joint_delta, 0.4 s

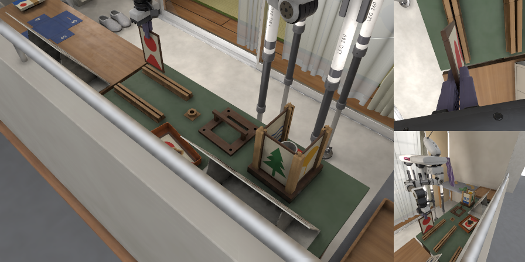R joints 104 94 -83 91 -86 96 -99, 527 -469 221, 0 0 -100, 100 -6 0, 4. Torso joints 672. Base. Camera 1307 488 1060, -47 -44 -76, -64 76 -5

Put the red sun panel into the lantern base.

R511591549547603533557496 B500500500
